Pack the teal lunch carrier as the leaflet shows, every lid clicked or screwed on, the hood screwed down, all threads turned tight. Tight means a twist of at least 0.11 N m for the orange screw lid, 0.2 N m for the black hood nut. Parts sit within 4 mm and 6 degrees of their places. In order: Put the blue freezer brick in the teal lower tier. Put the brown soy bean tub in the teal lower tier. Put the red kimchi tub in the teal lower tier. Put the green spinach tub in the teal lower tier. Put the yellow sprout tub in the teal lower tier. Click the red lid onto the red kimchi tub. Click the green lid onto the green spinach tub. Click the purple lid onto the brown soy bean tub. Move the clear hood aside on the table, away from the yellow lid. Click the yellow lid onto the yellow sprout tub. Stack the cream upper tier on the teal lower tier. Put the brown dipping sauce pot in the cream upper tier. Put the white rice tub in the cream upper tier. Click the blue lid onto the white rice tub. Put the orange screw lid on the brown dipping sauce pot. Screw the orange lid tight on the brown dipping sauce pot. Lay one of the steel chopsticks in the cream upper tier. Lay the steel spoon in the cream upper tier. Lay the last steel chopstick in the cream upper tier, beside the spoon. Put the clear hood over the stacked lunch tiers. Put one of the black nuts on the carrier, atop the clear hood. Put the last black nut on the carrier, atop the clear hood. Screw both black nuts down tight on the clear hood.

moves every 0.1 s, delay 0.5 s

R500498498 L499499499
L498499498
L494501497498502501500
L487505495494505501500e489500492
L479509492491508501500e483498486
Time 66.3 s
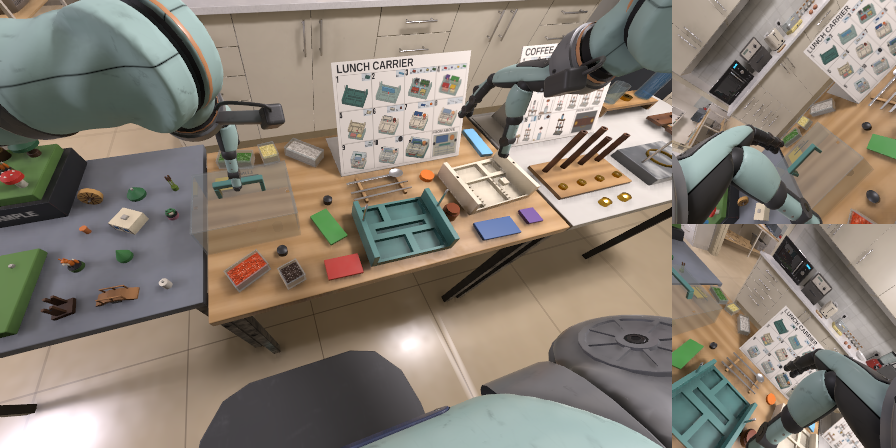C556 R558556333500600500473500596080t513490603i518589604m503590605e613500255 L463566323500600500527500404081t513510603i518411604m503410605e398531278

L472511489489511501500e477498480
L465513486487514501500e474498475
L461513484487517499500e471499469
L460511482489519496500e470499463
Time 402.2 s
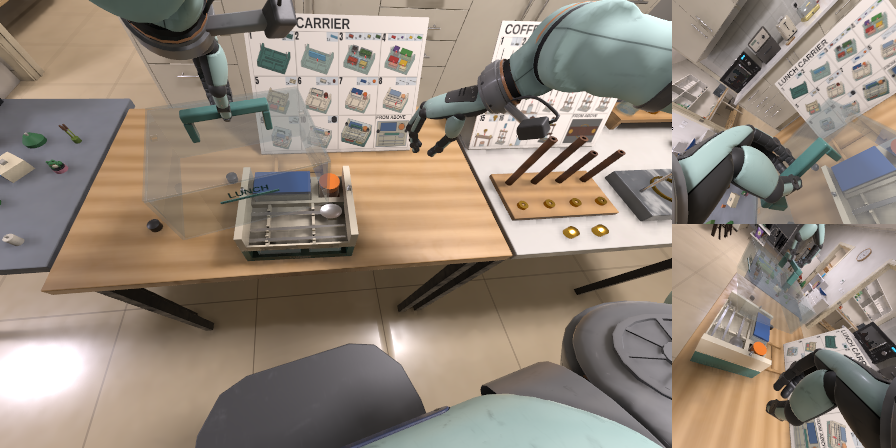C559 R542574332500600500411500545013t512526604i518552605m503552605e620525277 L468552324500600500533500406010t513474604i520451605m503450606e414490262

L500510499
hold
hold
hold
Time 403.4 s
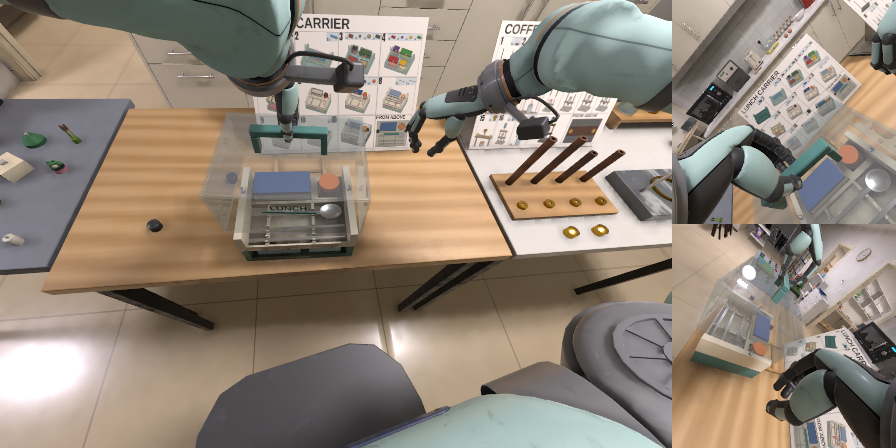C559 R542574332500600500411500545013t512526604i518552605m503552605e619525277 L485559324500600500507500400010t513474604i521452605m504450605e420496270

L500503498500498500500
L499504498
L499503499
L499503499
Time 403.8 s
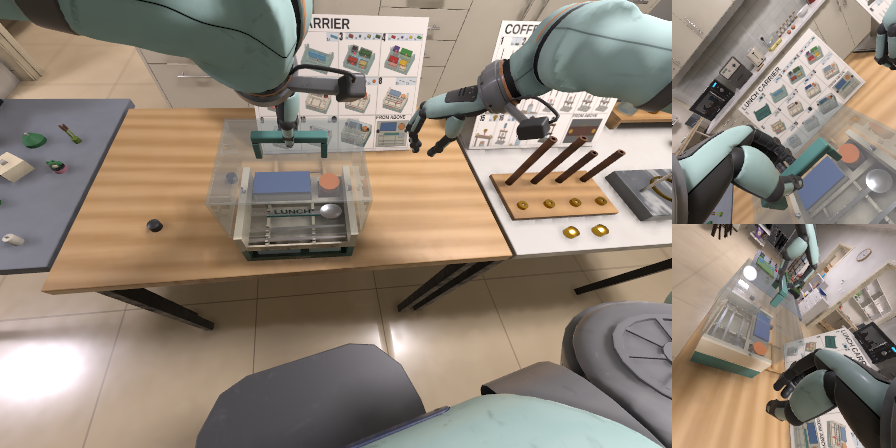C559 R542574332500600500411500545013t512526604i518552605m503552605e619525277 L485562324500600500511500401010t514474604i521452605m504451605e422496271

L499504498
L499505498
L499498499t504475489i496515493
L499497499
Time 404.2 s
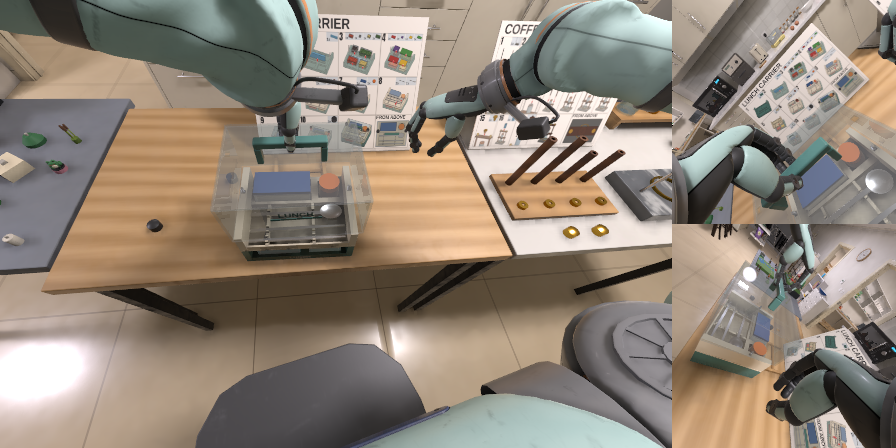C559 R542574332500600500411500545013t512526604i518552605m503552605e619525277 L485564324500600500514500401010t514474604i521452605m504451605e423496271

hold
hold
hold
hold
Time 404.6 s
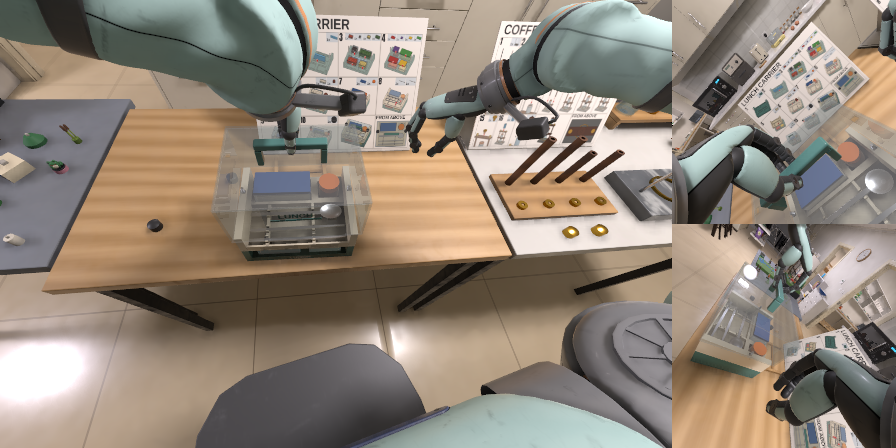C559 R542574333500600500411499545013t512526604i518552605m503552605e619525277 L485565324500600501514501401010t514474604i521452605m504451605e423497272

hold
L499497498501501500500
L499496498
L499496498500502500500
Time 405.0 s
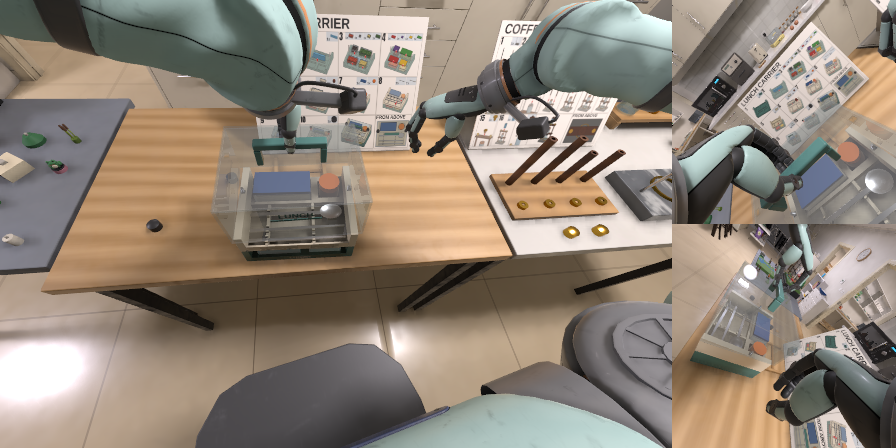C559 R542574332500600500411500545013t512526604i518552605m503552605e619525277 L485565324500600500514500401010t514474604i518451605m504451605e423497272

L499497498500503500500
hold
L500499499
L500501499
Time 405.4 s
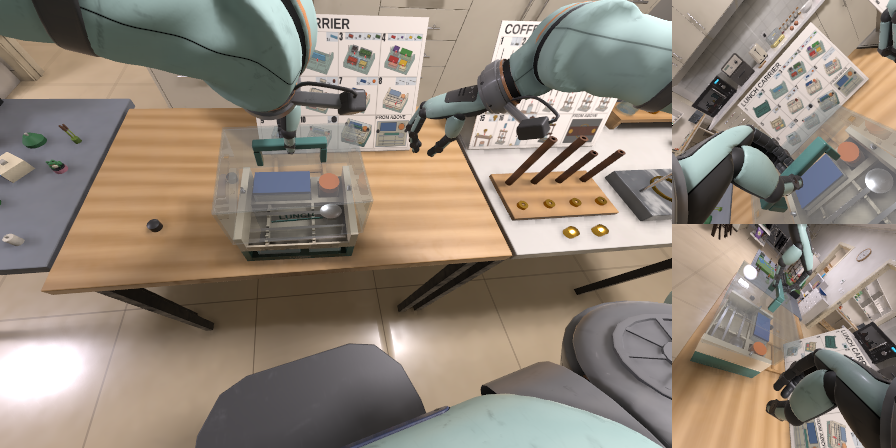C559 R542574332500600500411500545013t512526604i518552605m503552605e619525277 L485565324500600501513501401010t514474604i518451605m504451605e423497272

L500503498t500475489m500508496
L499504498
L499498499
hold
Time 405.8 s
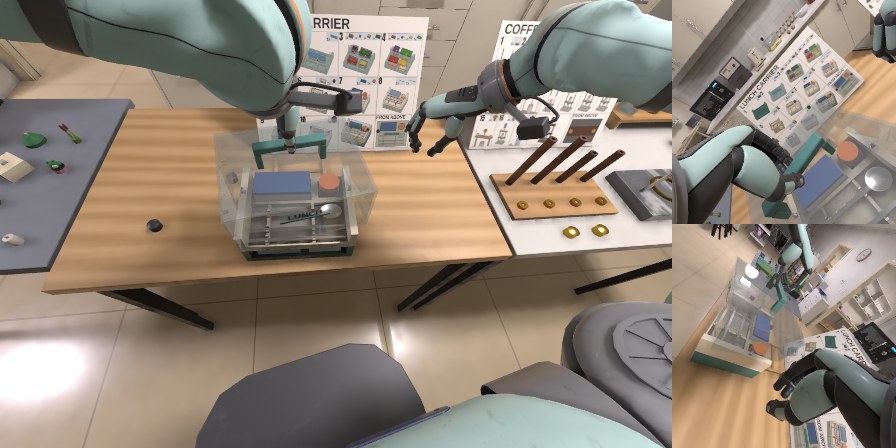C559 R542574332500600500411500545013t512526604i518552605m503552605e619525277 L485564324500600501510501401010t517474604i518451605m504452605e422497271

hold
Lt499476490
hold
hold
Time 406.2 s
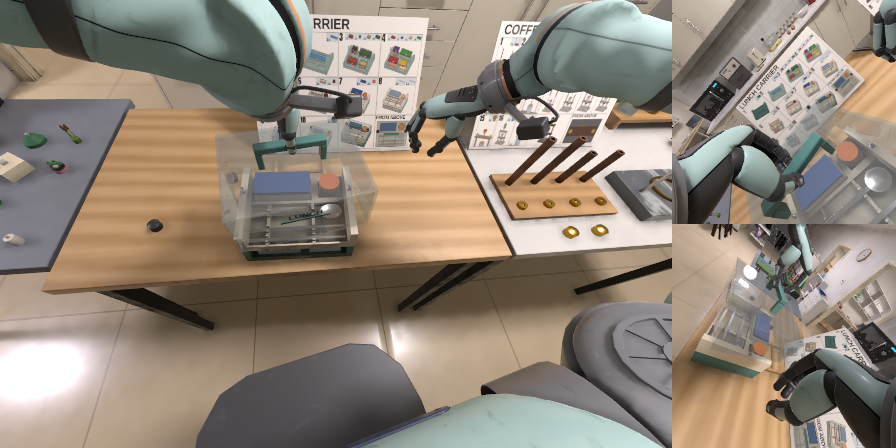C559 R542574333500600500411500545013t512526604i518552605m503552605e619525277 L485565324500600501510501401009t517473604i518450605m504452605e422497272

L499496498
L499494498t498475489
L500494498500501500500
L500496498500502500500
L499497499500503500500
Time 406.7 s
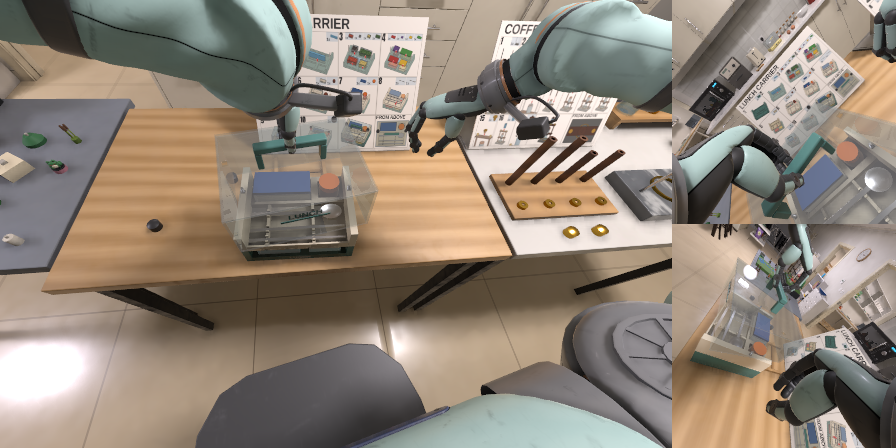C559 R542574332500600500411500545013t512526604i518552605m503552605e619525277 L485565324500600501510501401010t516473604i518450605m504452605e422497272

L499498499500504500500
L499498499499505500500
L499498499499506500500
L500498499499506499500
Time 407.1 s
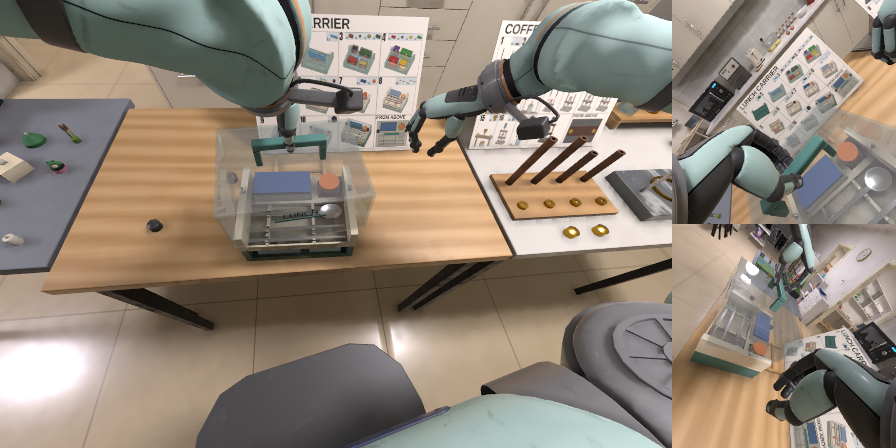C559 R542574332500600500411500545013t512526604i518552605m503552605e619525277 L485564324500600501509501400010t515473604i518450605m504451605e422497271

L500497498500505499500
L500497499500505500500
L500498499499505500500
L499498499499504500500
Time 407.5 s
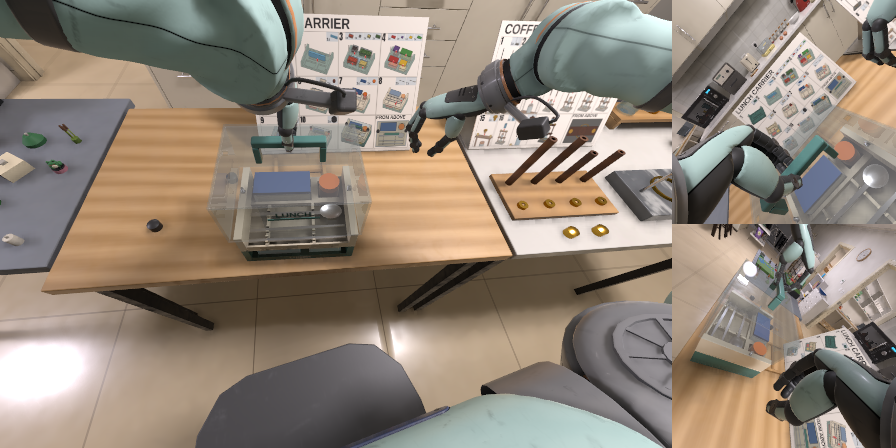C559 R542574332500600500411500545013t512526604i518552605m503552605e619525277 L485564324500600500503500400010t514473604i518450605m504451605e420498271

hold
L499498498500501499500
L500498498500501499500
L500498498500501500500
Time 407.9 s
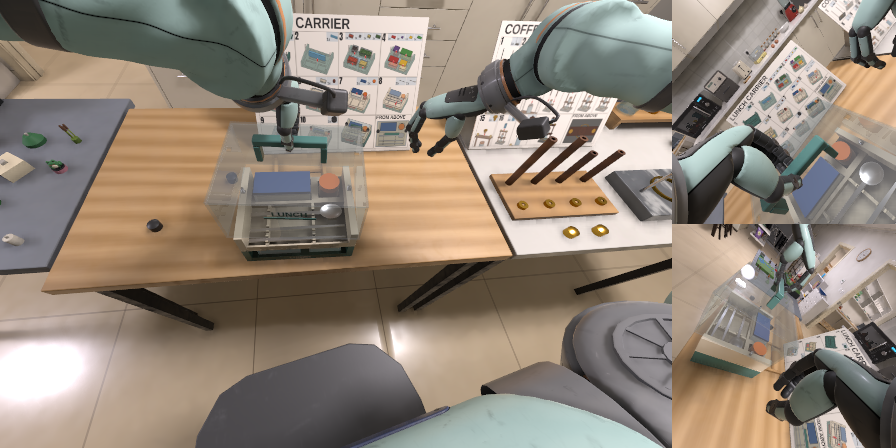C559 R542574332500600500411500545013t512526604i518552605m503552605e619525277 L486564324500600499494499400010t514473604i518450605m504451605e417500272

hold
hold
hold
hold
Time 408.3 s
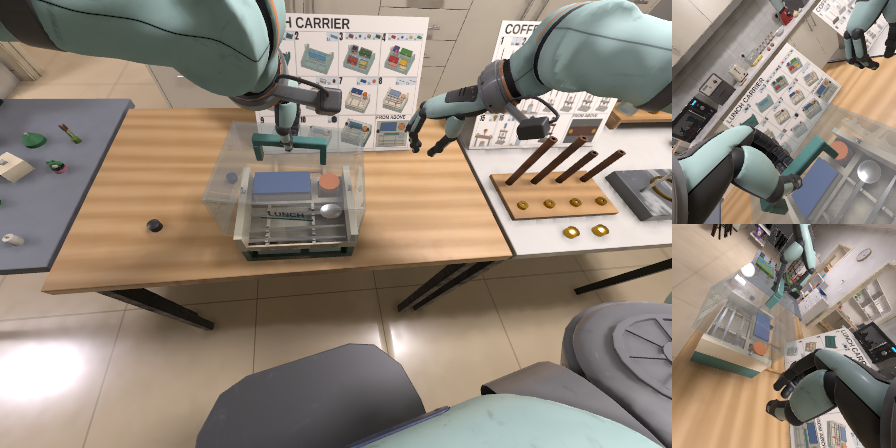C559 R542574332500600500411500545013t512526604i518552605m503552605e619525277 L485564324501600498491498400010t514473604i518450605m504451605e416501272

hold
hold
hold
hold
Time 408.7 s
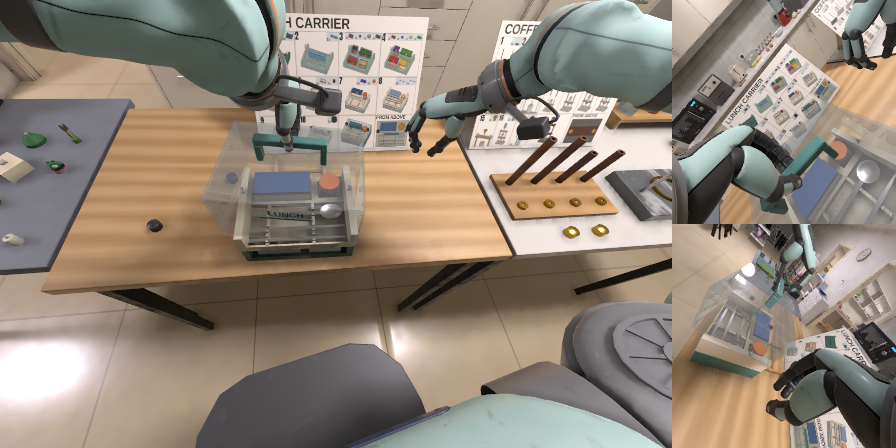C559 R542574332500600500411500545013t512526604i518552605m503552605e619525277 L486564324500600498490498400010t514473604i518450605m504451605e416501272

hold
L499497499501499500500
hold
L499498498501498500500
L499498498501497500500
L500498498501496501500
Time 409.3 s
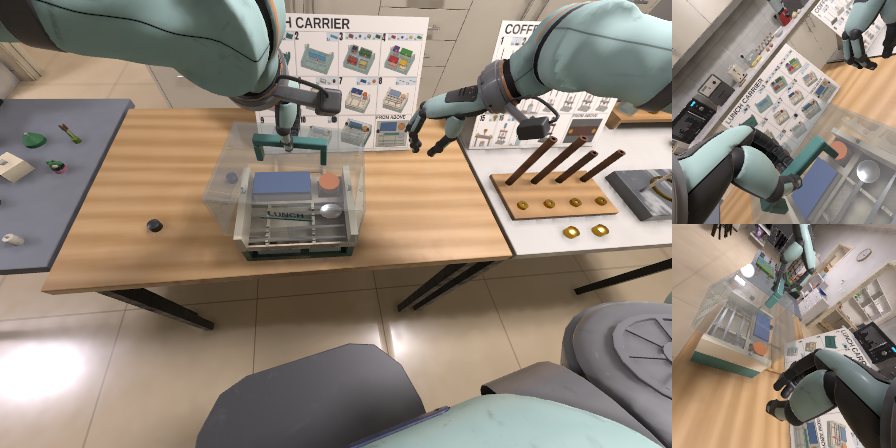C559 R542574332500600500411500545013t512526604i518552605m503552605e619525277 L486564324500600498490498400010t514473604i518450605m504451605e416501272

L500497498501496501500t500476490m500511495
L499497498501496500500
L499498498501496500500
L499498498501497500500
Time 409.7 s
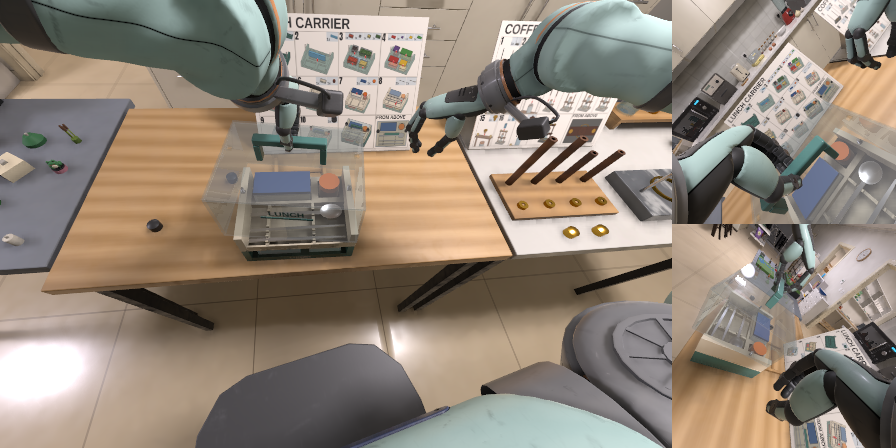C559 R542574332500600500411500545013t512526604i518552605m503552605e619525277 L485564324500600499493499400010t514473604i518450605m504450605e416501272

L500498498501498500500
L500498498501498500500
hold
hold
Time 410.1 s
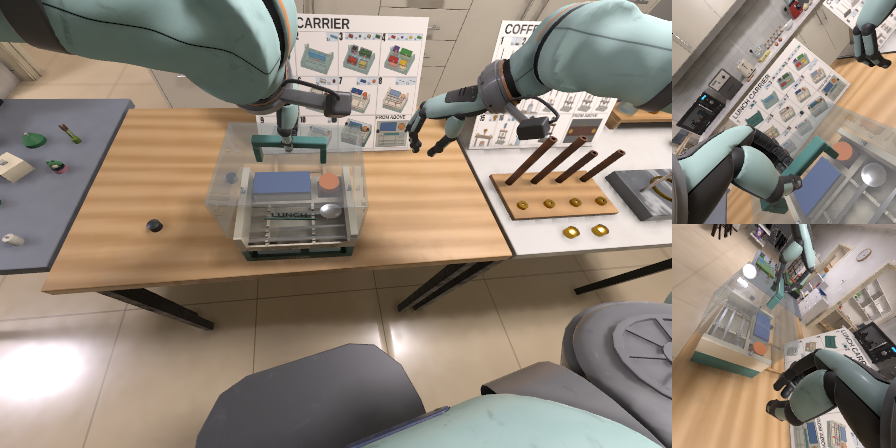C559 R542574332500600500411500545013t512526604i518552605m503552605e619525277 L485564324499600501499501400010t513473604i518451605m504450605e418499272

hold
hold
hold
L499498499500499500500
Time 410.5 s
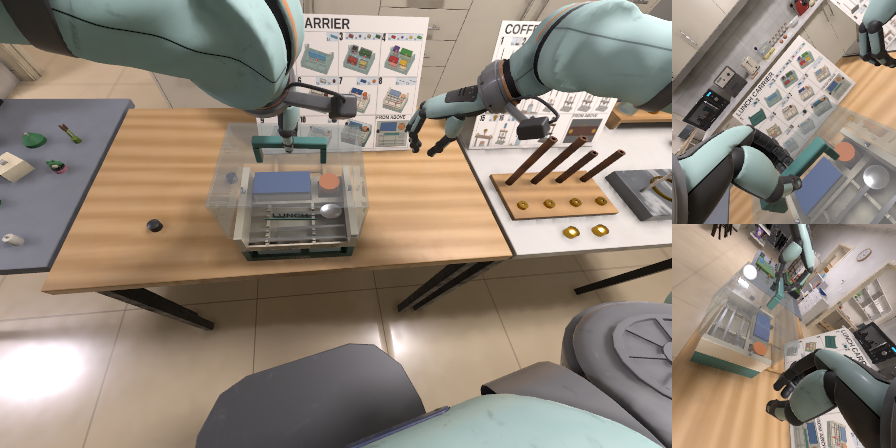C559 R542574332500600500411500545013t512526604i518552605m503552605e619525277 L486564324499600502502502400010t513473604i518451605m504450605e420498271

L499498499501498500500
L500498499501498500500i499515493m500511494
L500498498500498500500
L499498498500498500500
